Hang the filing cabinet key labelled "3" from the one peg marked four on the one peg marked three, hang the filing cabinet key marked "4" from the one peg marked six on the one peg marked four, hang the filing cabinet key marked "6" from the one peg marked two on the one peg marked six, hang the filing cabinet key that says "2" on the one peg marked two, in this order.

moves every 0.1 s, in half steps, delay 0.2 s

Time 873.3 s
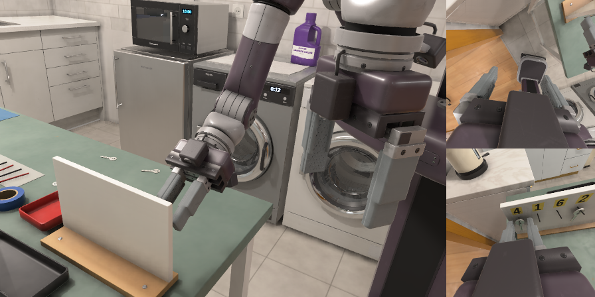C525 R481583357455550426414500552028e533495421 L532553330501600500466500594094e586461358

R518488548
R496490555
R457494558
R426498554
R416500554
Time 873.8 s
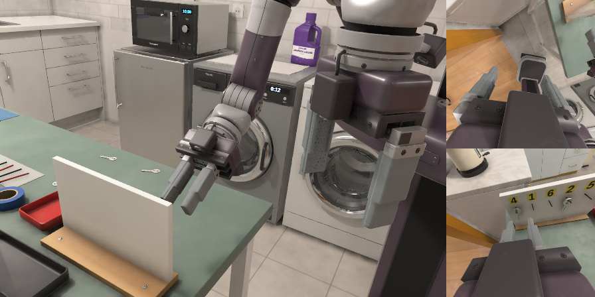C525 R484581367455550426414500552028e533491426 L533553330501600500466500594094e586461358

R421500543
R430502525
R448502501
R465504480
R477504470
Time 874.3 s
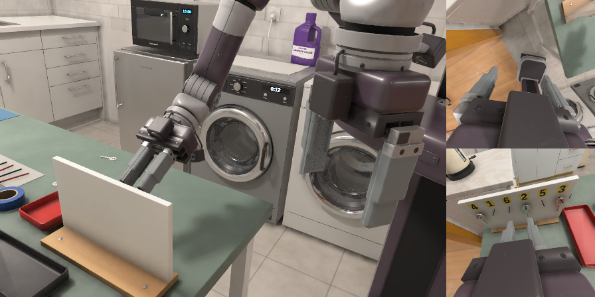C525 R464582378456550426414500551028e523495436 L532553330501600500466500594094e586461358

R486504471
R492500481
hold
R502498499
hold
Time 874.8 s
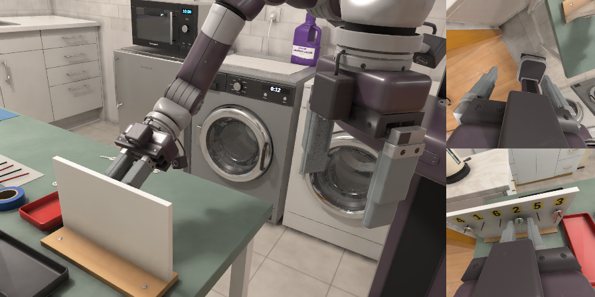C525 R457583372456550426414500551028e521500433 L532553330501600500466500594094e586461358

hold
R503498501500500500485
R504498499
hold
hold
R506496508
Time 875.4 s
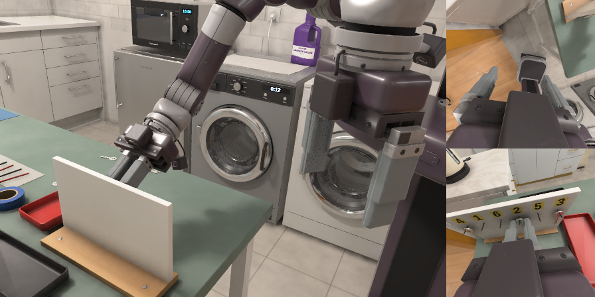C525 R457583372455550426414500552017e521500433 L532553330501600500466500594094e586461358

R509494518498500501495
R514492524
R518490524
R533492517
R547494505
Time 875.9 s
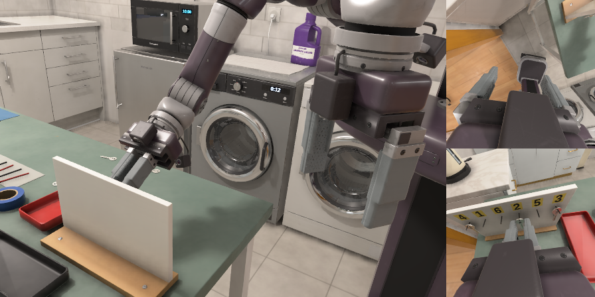C525 R459583374455549426414500552017e521499434 L532553330501600500466500594094e586461358

R544496487
R531500474
R512504471
R499504474
hold
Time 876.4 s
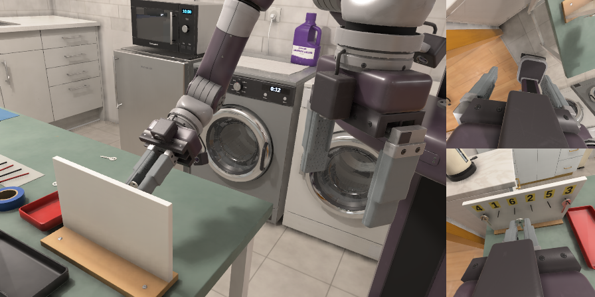C525 R468582374455550426414500552017e525495433 L533553330501600500466500594094e586461358

hold
R501496502
hold
hold
R499498498
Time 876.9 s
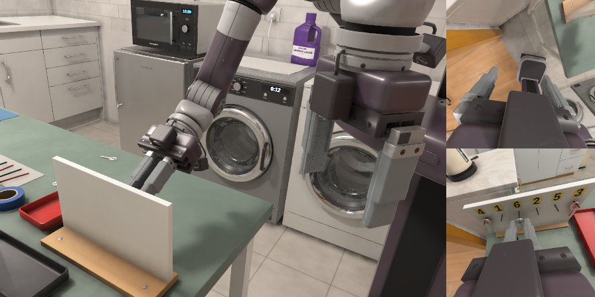C525 R467582370455550426414500552017e525496431 L532553330501600500466500594094e586461358

R498498497
R497500495
R497502492
R495502489
R494500487
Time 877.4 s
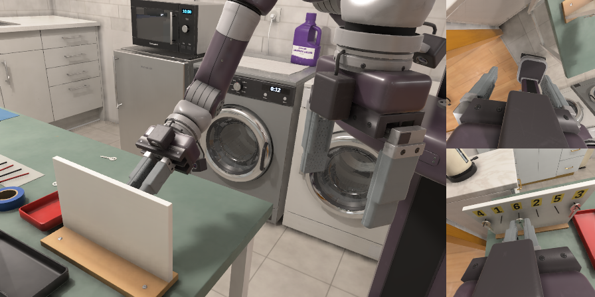C525 R467583369455550426414500552017e525497431 L532553330501600500466500594094e586461358

R496500491
hold
R501498502
hold
R501498502500500500513
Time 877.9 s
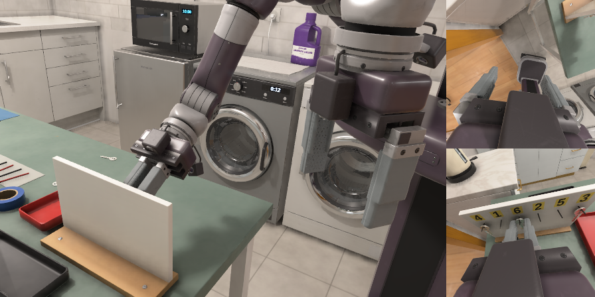C525 R465583367455550426414500552017e525498429 L532553330501600500466500594094e586461358

hold
hold
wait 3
R503498505
R510494515
R518490531501500502500
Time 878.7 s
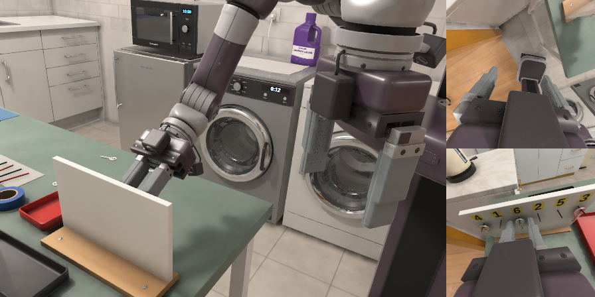C525 R465583367455550426414500552030e525498429 L532553330501600500466500594094e586461358

R529486548509500503500
R536480560520500508500
R539476573534500518500
R537476581549496527500
R525484577560488532500
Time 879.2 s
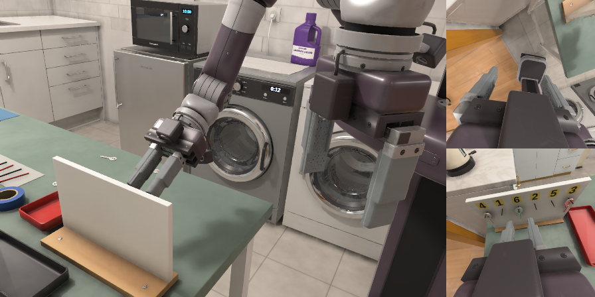C525 R470581376454553429415494552030e528491433 L532553330501600500466500594094e586461358

R511492567567480532500
R499500560570474525500
R494504559569468521500
R488508561567462513500
R485510560564458506500
